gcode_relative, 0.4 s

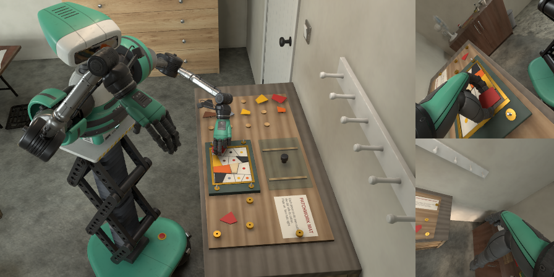R 508 -306 640, 0 0 -100, 100 0 0, 96, tips 15 -12 123, 21 106 124, 4 106 125, -13 107 122, -28 104 102. L 370 281 57, 0 0 -100, -37 93 0, 41, tips 15 -18 125, 24 -75 125, 7 -74 125, -10 -40 64, -21 -39 58. Base. Camera 1012 -924 1319, -38 65 -66, 88 47 -4

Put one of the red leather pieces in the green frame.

T2 G91 G1 X-1.7 Y0.5 Z-5.3 A-0.1 B0.5 C0.5 S37.4
